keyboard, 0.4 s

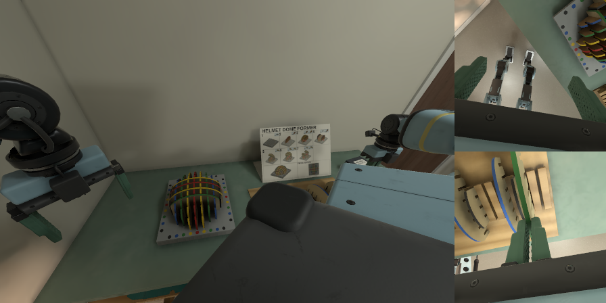R 580 421 470, 1 100 0, 99 -1 17, 5. L -261 266 181, 0 100 0, 66 0 75, 110. Base. Head -49 34. Camera 624, 0 56 83, 100 0 0

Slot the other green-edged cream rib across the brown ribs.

R> a13 r67 s2 x5
